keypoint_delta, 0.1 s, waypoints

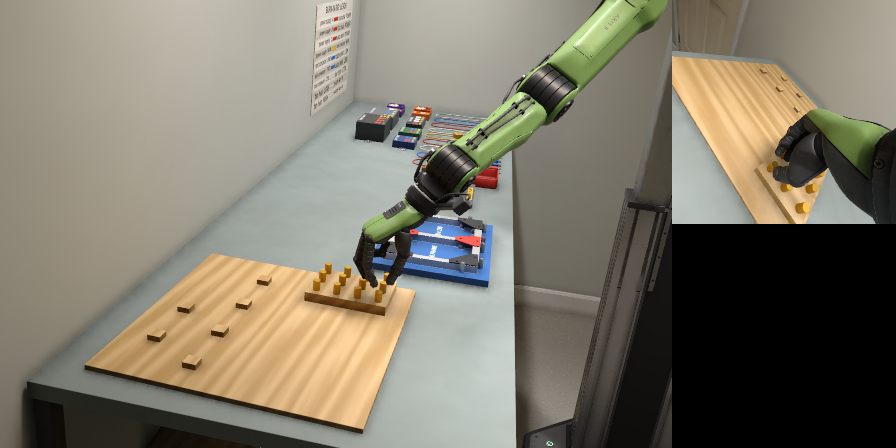R 116 518 1095, 0 100 0, -99 0 -14, 15, tips 15 32 125, 24 61 126, 6 62 125, -10 40 66. Base. Camera 592, 3 36 93, 100 -7 0

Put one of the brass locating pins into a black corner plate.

R501500501493501499502500499t500500500m500500500r500500500 B500500500
